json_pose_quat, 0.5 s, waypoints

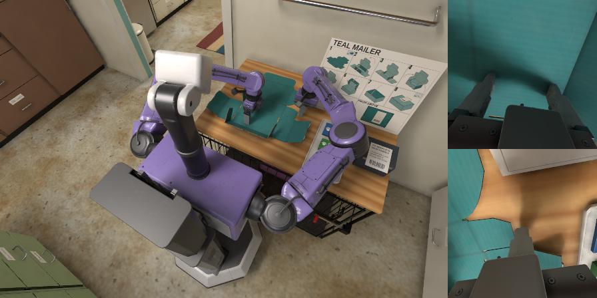R 613 -166 26, 0 0 -100, 2 -100 0, 0. L 503 43 15, 0 0 -100, -100 2 0, 85. Base. Camera -126 -226 798, 43 31 -85, 50 -86 -7
{"right": {"position": [0.613, -0.166, 0.026], "rotation": [0.000, -1.000, -0.010, 0.001], "gripper": 0.000}, "left": {"position": [0.503, 0.043, 0.015], "rotation": [0.002, -0.701, 0.713, 0.001], "gripper": 0.085}, "base": [0.000, 0.000, 0.000]}

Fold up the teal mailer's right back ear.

{"right": {"position": [0.614, -0.165, 0.022], "rotation": [0.000, -1.000, -0.010, 0.000]}, "left": {"position": [0.504, 0.044, 0.002], "rotation": [0.003, -0.707, 0.707, 0.002], "gripper": 0.086}}
